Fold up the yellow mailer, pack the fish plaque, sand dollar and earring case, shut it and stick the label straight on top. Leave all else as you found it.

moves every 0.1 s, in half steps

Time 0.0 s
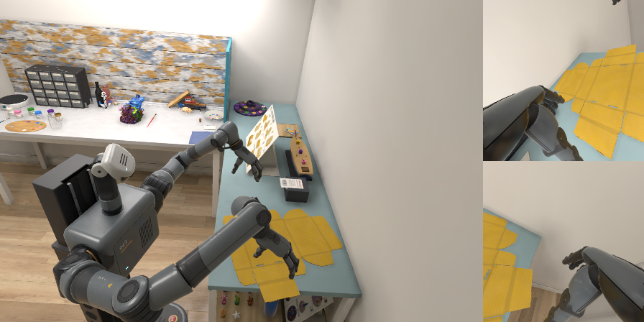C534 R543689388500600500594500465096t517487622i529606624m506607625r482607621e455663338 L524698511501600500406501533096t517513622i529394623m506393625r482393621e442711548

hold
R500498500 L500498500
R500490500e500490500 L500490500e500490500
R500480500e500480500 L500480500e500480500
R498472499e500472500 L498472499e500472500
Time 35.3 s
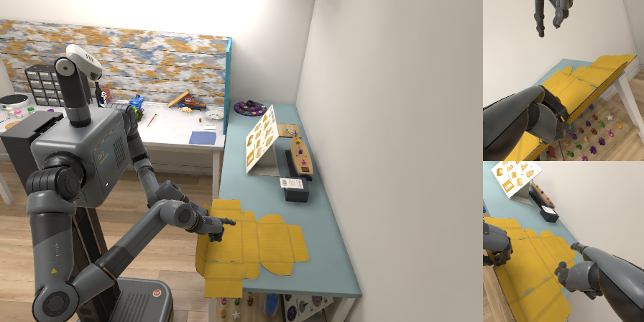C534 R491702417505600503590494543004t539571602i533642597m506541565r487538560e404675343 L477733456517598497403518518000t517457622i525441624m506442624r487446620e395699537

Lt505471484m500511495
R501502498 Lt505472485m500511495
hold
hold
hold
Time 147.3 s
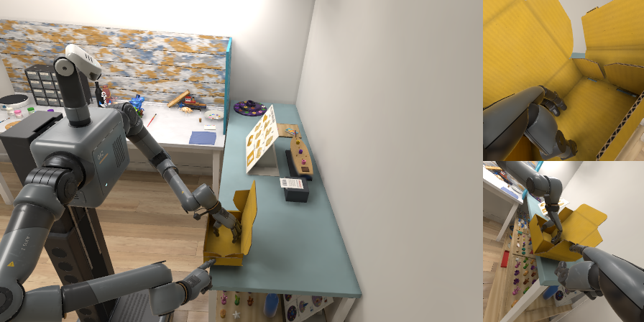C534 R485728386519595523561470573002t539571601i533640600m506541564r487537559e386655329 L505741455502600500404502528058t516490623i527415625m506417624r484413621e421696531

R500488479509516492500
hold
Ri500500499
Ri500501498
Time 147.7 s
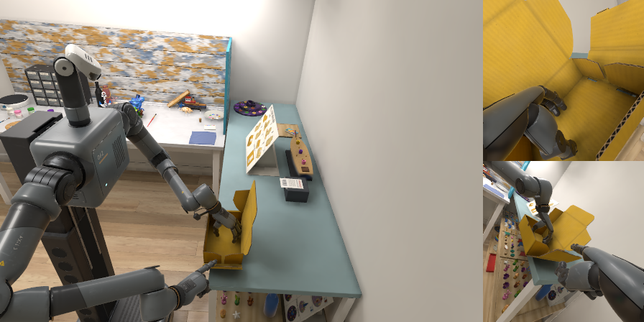C534 R485726384525593526564464568004t539571601i533643597m506541564r487537559e382654329 L505741455502600500404502528058t516490623i527415625m506417624r484413621e421696531

Rt494497503i499495505m500498505r500499506
Rt491481514i499489511m500501508r500500508
Rt490477516m500501508r500500508
Rt487476514i499487510m500502509r500501509
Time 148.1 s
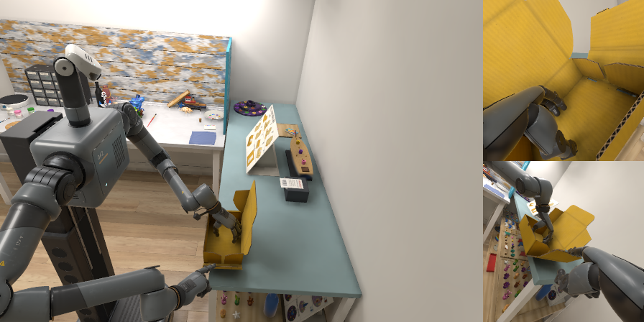C534 R484726384525593526564464568009t532561610i532633608m506540571r487537566e382654329 L505741455502600500404502528058t516490623i527415625m506417624r484413621e421696531

Rt489475510i498487509m500502509r500502509
Rt492477506i498486508m500503509r500502509
Rt496480503i498486507m500504509r500503509
Rt497482501i498485506m500505509r500504509
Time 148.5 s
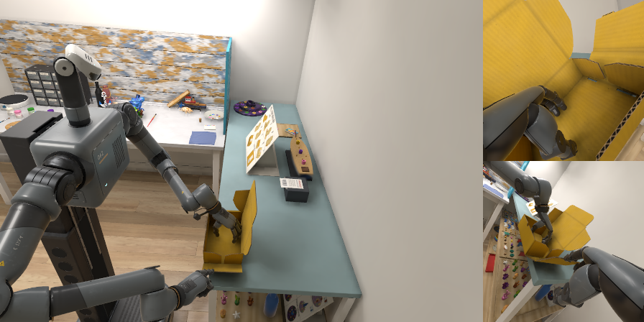C534 R485725384525593526565464567033t519528623i530612621m506544584r487539579e382654329 L505741455502600500404502528058t516491623i527415625m506417624r484413621e421696531

Rt498485500i498485505m500505509r500505509
Rt498490500i499487504m500506509r500506509
Rt499493500i499495501m500507508r500506508
R503500500m500508508r500507508
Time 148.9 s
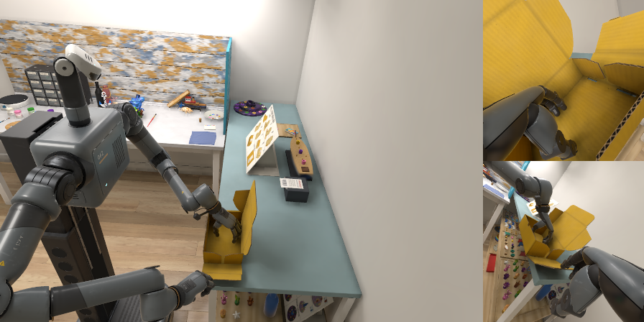C534 R484726384525593526565464567041t517514623i528594627m506550594r487545589e382654329 L505741455502600500404502528058t516490623i527415625m506417624r484413621e421696531

Rm500508508r499508508
R503502500501500498500i501505498m500516518r499516518
R507506504511500491500i500500498m500526524r498531525
R510510506519500482500i499494498r498527519
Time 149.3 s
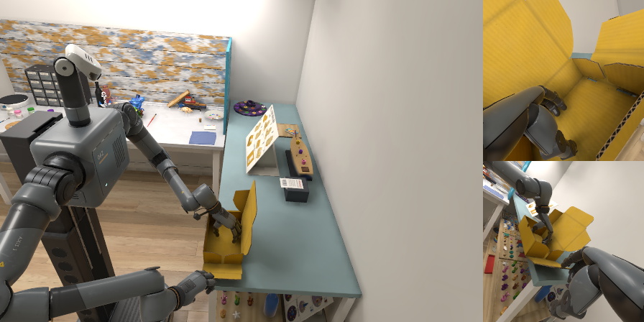C534 R485726385527592529563460566055t517511623i528596625m506570618r486566613e380657331 L505741455502600500404502528058t516491623i527415625m506417624r484413621e421696531

R512510505523500477500i499491499m500512507
R512512505524500479500i499489500
R510512506524500479500t500508500i500498501m500498500
R512512508525502477500t500501500i500495500m500500499
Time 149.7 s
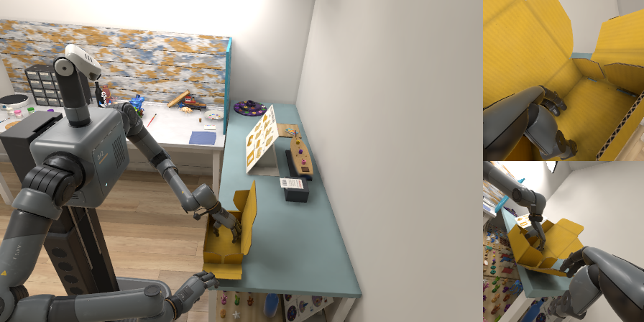C534 R487728386542579544554439558054t517513623i527585625m506582625r484582621e373676342 L505741455502600500404502528058t516490623i527415625m506417624r484413621e421696531

R512514508525502477500t500499500m500501500e497564561
R512514511521500479500m500501500e508552555
R517520523515496486500e520542544
R521524537509494492500e529530531
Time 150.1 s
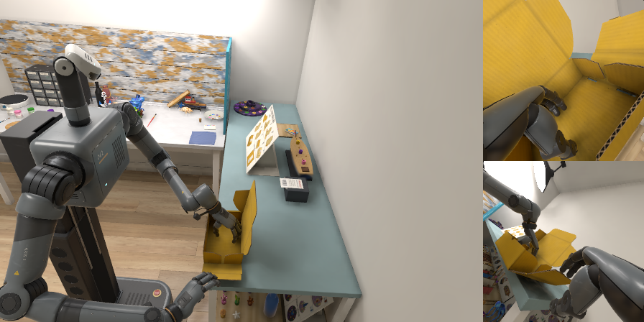C534 R489730389553565555544424547053t517512623i527582625m506582624r484582621e374689354 L504741455502600500404502528058t516490623i527415625m506417624r484413621e421696531

R521512545507492495500
R520494553507488495500
R518476553507486495500
R515466553507486495500
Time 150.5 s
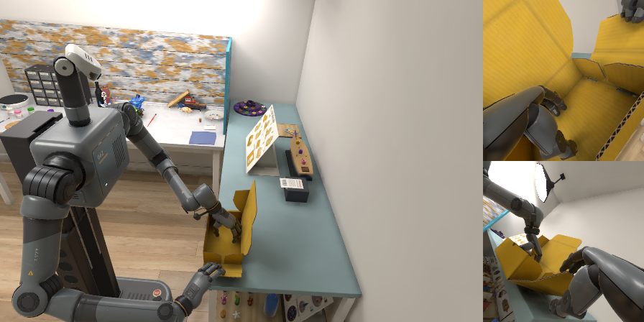C534 R493730399551559563537419545053t517512623i527582625m506582624r484582621e381692358 L505741455502600500404502528058t516491623i527415625m506417624r484413621e421696531

R512468559507486495500
R514478563505484497500e531504504
R514484566500478500500
R514490563495476503500
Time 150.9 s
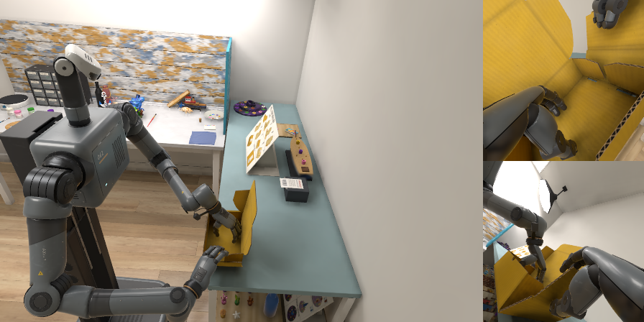C534 R496723415543555572528416547054t517512623i527582625m506582624r484582621e388693359 L504741455502600500404502528058t516490623i527415625m506416624r484413621e421696531

R515498553488474505500
R517504541481472510500
R516508530475474510500
R513512525472478510500
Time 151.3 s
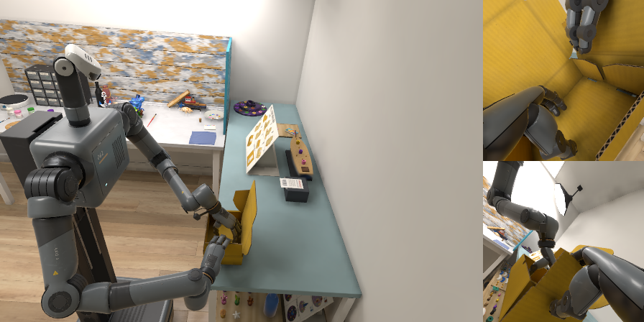C534 R498723424525567570521425563055t517510623i527582624m506582624r484582621e401689356 L504741455502600500404502528058t516490623i527415625m506416624r484413621e421696531

R514514520471482509500
R514518518468484509500
R512520513467486508500e550466485
R512522511465486507500t500503500
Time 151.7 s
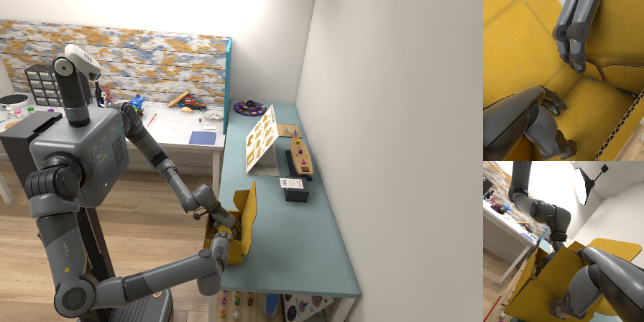C534 R499726427513581557517441579056t517510623i527582624m506582624r484582621e412682352 L504741455502600500404502528058t516490623i527415625m506416624r484413621e421696531

R511522509465486507500
R510520506468488506500
R509518502480494504500
Rt500504500
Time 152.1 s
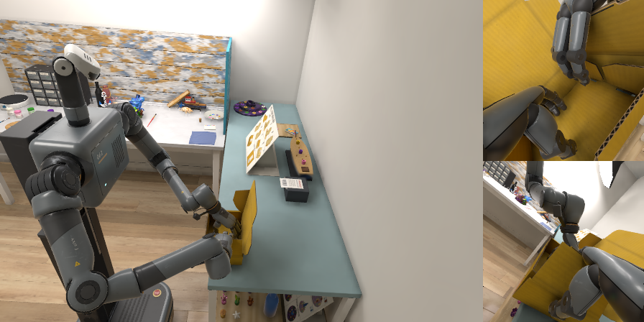C534 R500729427506593535510464593056t517509623i527582625m506582624r484582621e420677352 L504741455502600500404502528058t516489623i527415625m506416624r484413621e421696531

Rt500505501i500500501
R507508501t500506501
hold
R509510502499500504500t500508499i500496499m500499500r500499500
